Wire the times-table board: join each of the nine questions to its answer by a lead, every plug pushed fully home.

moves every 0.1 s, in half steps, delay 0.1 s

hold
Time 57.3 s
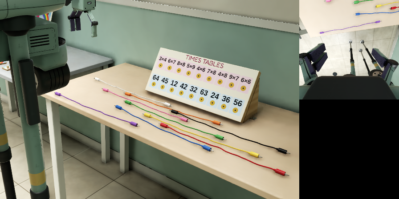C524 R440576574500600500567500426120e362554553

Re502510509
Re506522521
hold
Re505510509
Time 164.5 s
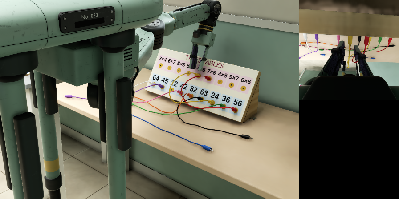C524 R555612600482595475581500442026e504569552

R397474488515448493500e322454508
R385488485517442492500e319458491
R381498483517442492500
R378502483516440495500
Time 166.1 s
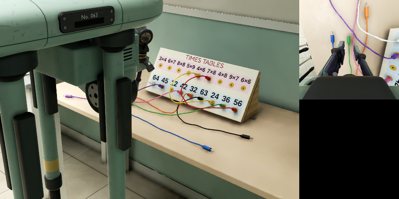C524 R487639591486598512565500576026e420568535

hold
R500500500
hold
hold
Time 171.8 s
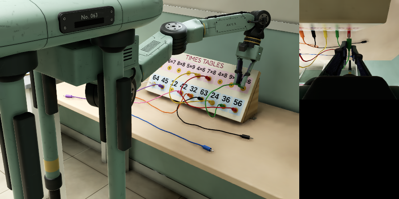C524 R593616561479594475577500436013e523570543

R507510512
R511512514500502500500
R510508513
R505506506
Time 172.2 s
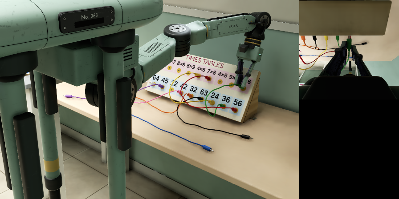C524 R595618563478594474576500435013e526572541

R504504505
hold
hold
R509508511
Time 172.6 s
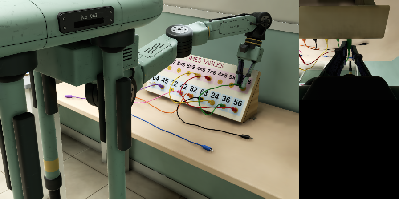C524 R595618564478594474576500435013e528572540

R515514516
R515514516
R515516516
R510512513
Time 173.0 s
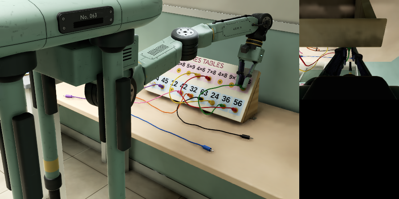C524 R597619565477594474576500435013e533574537

R507510510
R504506505
R500502500
R499502498
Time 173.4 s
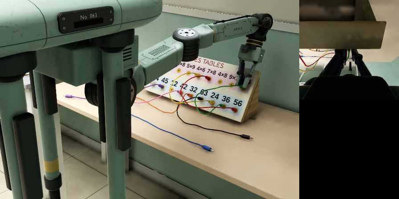C524 R597619566478594474576500435012e534574536

hold
hold
R500502500500500500514
hold
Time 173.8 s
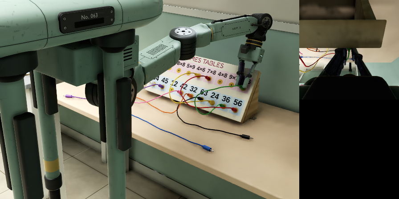C524 R597619565479594475576500435012e531574538

hold
hold
hold
hold
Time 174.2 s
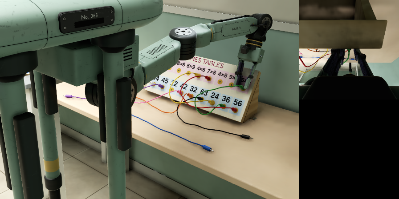C524 R597620565478594475576500435026e531574538

R500494500
R497470502502496499500
R489446506503490498500
R465444510505482496500e438458530
R437460510505478496500e395458553
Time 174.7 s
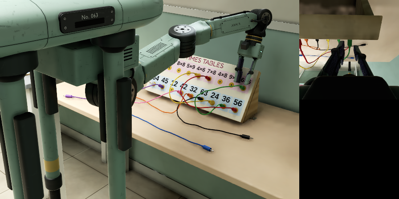C524 R596614566480595475579500438026e530571539

R416474512506474495500e367464560
R399486512508468494500e347470554
R385496511508464494500e339474540
R379500513509464495500e340476522
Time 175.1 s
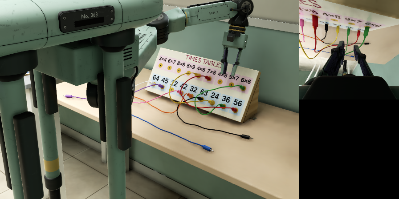C524 R579607568488597478589501454026e503563550

R379500513510464497500e351476506
R379500513510464497500e355478493
R377500511510464497500e364480481
R379502513509464498500e372500478
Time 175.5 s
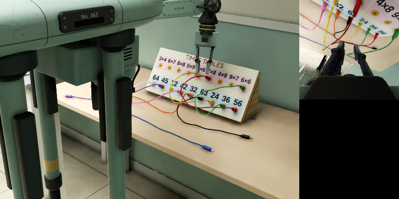C524 R554607571497599485598500479026e470557552

R377500514510464500500e378510473
R377500514511464501500
R377500514511464501500
R380500514510464503500
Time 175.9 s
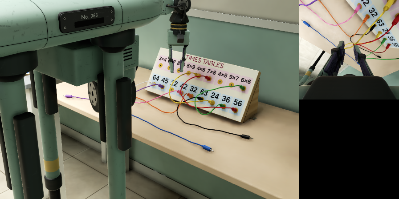C524 R528607574501600494600500506026e443557546

R377502514511464504500
R380502511511464504500e413520446
R379510513511464504500
R386528512510464507500
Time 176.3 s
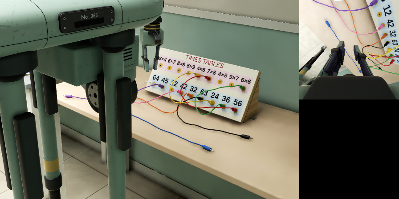C524 R502607577500600503595499532026e423558533

R397554511510464507500
R425582507509464508500e459518463
R449600506509466508500e475522481
R471598505509470508500e488524497
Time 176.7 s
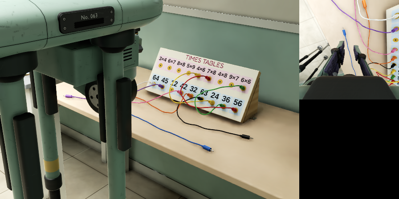C524 R481618579494599509583500556026e410563523

R481588502508474507500e494526505
R490564500506480505500e498518507
R494540499502486503500e503508508
R497518500501494502500e504504505
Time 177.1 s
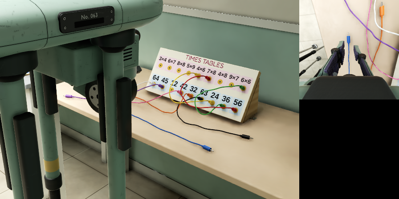C524 R476637580487598513570500571026e408568523

hold
hold
hold
R500522500
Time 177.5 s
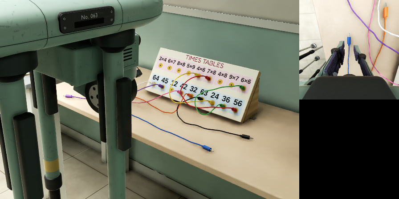C524 R475639580486598513568500573026e408569524

R500544500
R500558500
R500558500
R500550500e500520507
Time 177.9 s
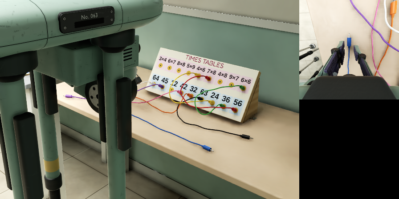C524 R475648580486598513569500573026e408573525

R500536500
R500518500
hold
hold
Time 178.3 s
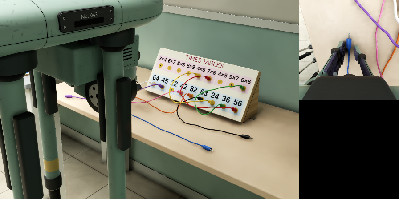C524 R475654580486598513569500573026e408576526

R500506500500500500474
hold
hold
hold
hold
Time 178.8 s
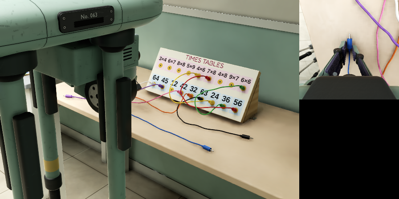C524 R475654579486598512569501573014e408576526

R501504502502500499500
hold
hold
R502488503502502499500
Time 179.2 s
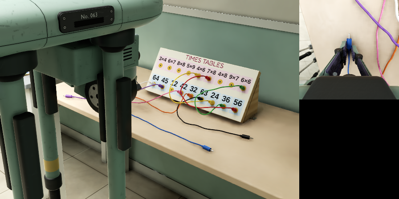C524 R475654579486598513569501573013e408576526

R505462504500506497500
R507428502495518496500
R512404503490536493500e496466485
R516392505485548491500e503464490
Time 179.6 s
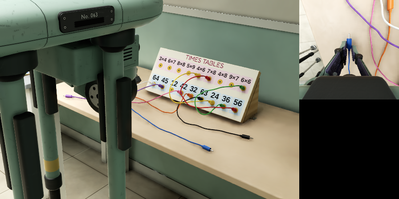C524 R477643580490599512576500565013e407574525

R516390505484550489500e509472498
R525394509484550492500e521474514
R541400514482552493500e541476537
R564420521482552496500
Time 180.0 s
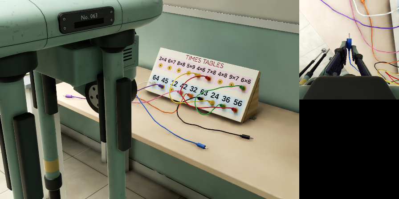C524 R481620582499600503594500533013e409567524

R583442529482552496500
R598466536482552499500
R604488536483550501500e612502580
R605510538482552503500e619512573
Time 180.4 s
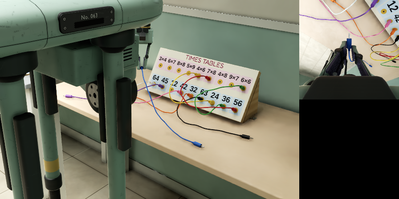C524 R496610587500600491600500501013e425565539

R598532538482552503500e622508560
R579560537484552505500e614512546
R554582531486552505500e594526536
R534594527488548507500e578528526
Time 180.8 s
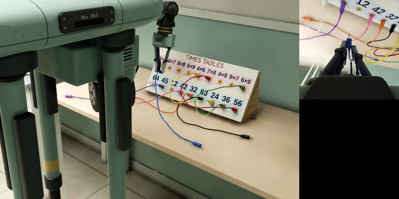C524 R517618596490597477591500459013e451567552

R524590527490542507500e573528522
R521570527495530506500e559528515
R521548527497516502500
R514526522
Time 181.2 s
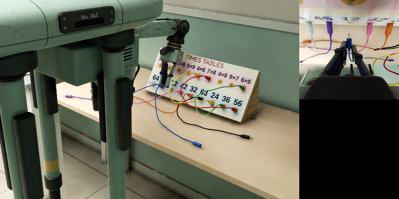C524 R523635601479594474577500436013e467574557

R507512510
R501504502503500500500
hold
hold
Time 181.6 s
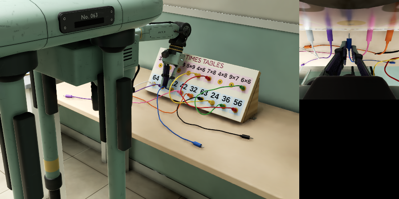C524 R524637603479594475577500436013e471576558

hold
R505502504
R510506507
R512510509
R510510510
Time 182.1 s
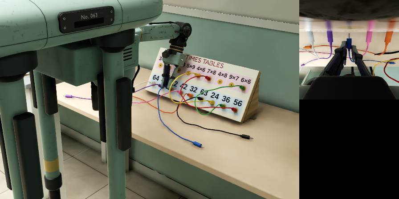C524 R525637604479594475577500436013e472577558

hold
R504502505
hold
R502502503
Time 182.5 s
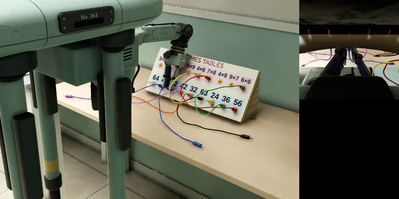C524 R526638605478594474577500436013e475578558

R502504503
R507508510
R512512516
R512512516
R514514515
